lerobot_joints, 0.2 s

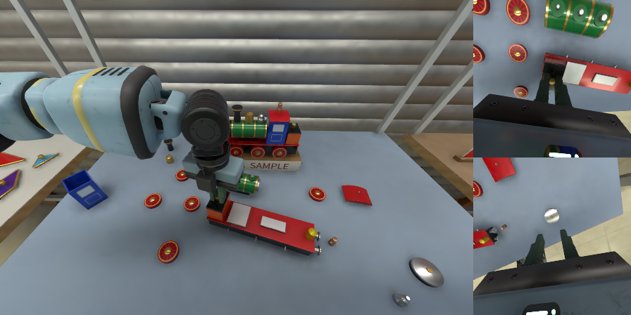R joints 141 91 -85 129 -75 107 -124, 342 -418 179, 0 1 -100, -26 -97 -1, 32. L joints 137 24 -100 109 102 -82 66, 451 57 105, 0 -1 -100, -29 -96 1, 12. Torso joints 322. Base. Camera 223 3 448, 73 3 -69, 4 -100 0
{"right_j1.pos": 141.1, "right_j2.pos": 90.8, "right_j3.pos": -85.3, "right_j4.pos": 128.9, "right_j5.pos": -75.1, "right_j6.pos": 107.5, "right_j7.pos": -124.4, "right_grip.pos": 29, "left_j1.pos": 137.4, "left_j2.pos": 23.5, "left_j3.pos": -100.2, "left_j4.pos": 108.7, "left_j5.pos": 101.8, "left_j6.pos": -81.5, "left_j7.pos": 66.4, "left_grip.pos": 11, "t1.pos": 322.3, "forward.pos": 0.0, "left.pos": 0.0, "turn_left.pos": 0.0}

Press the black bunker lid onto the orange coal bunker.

{"right_j1.pos": 141.0, "right_j2.pos": 90.8, "right_j3.pos": -85.3, "right_j4.pos": 128.9, "right_j5.pos": -75.1, "right_j6.pos": 107.5, "right_j7.pos": -124.4, "right_grip.pos": 29, "left_j1.pos": 137.3, "left_j2.pos": 23.6, "left_j3.pos": -100.2, "left_j4.pos": 108.7, "left_j5.pos": 101.8, "left_j6.pos": -81.5, "left_j7.pos": 66.4, "left_grip.pos": 0, "t1.pos": 322.3, "forward.pos": 0.0, "left.pos": 0.0, "turn_left.pos": 0.0}
